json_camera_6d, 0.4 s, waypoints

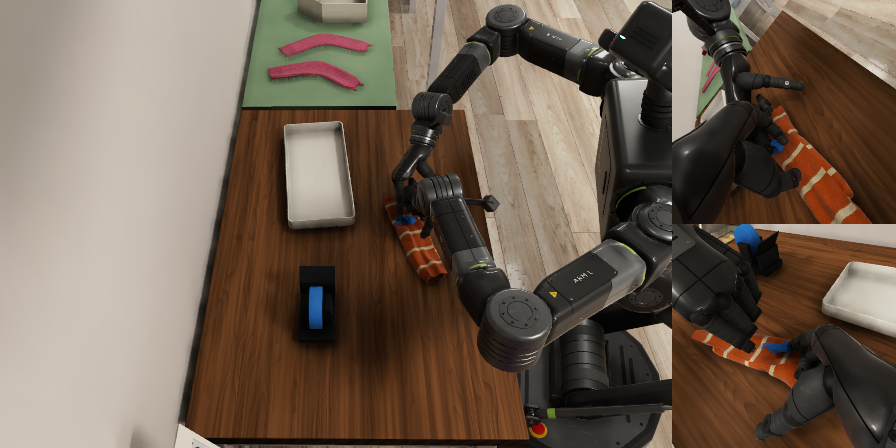R 192 -40 1454, 36 92 14, -92 38 -14, 71, tips 15 -12 123, 15 105 124, 6 43 75, -10 40 66, -21 39 60. L 187 0 1379, -11 66 74, -5 74 -67, 20, tips 15 -22 124, 15 -71 126, 7 -44 74, -9 -40 66, -21 -39 59. Base. Camera 1078, -1 -68 -74
{"right": {"position": [0.192, -0.040, 1.454], "rotation": [0.185, 0.079, -0.980, -0.916, 0.375, -0.143], "gripper": 0.071, "thumb": [0.015, -0.012, 0.123], "index": [0.015, 0.105, 0.124], "middle": [0.006, 0.043, 0.075], "ring": [-0.010, 0.040, 0.066], "little": [-0.021, 0.039, 0.060]}, "left": {"position": [0.187, 0.000, 1.379], "rotation": [0.993, 0.112, 0.043, -0.055, 0.743, -0.667], "gripper": 0.020, "thumb": [0.015, -0.022, 0.124], "index": [0.015, -0.071, 0.126], "middle": [0.007, -0.044, 0.074], "ring": [-0.009, -0.040, 0.066], "little": [-0.021, -0.039, 0.059]}, "base": [0.000, 0.000, 0.000]}

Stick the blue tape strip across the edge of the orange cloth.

{"right": {"position": [0.192, -0.040, 1.454], "rotation": [0.185, 0.079, -0.980, -0.916, 0.375, -0.143], "gripper": 0.071, "thumb": [0.015, -0.012, 0.123], "index": [0.015, 0.109, 0.122], "middle": [0.006, 0.043, 0.075], "ring": [-0.011, 0.040, 0.066], "little": [-0.021, 0.039, 0.060]}, "left": {"position": [0.187, 0.018, 1.378], "rotation": [0.970, -0.169, 0.174, 0.242, 0.719, -0.651], "gripper": 0.021, "thumb": [0.015, -0.022, 0.124], "index": [0.015, -0.071, 0.126], "middle": [0.007, -0.044, 0.073], "ring": [-0.009, -0.040, 0.065], "little": [-0.021, -0.039, 0.059]}, "base": [0.000, 0.000, 0.000]}
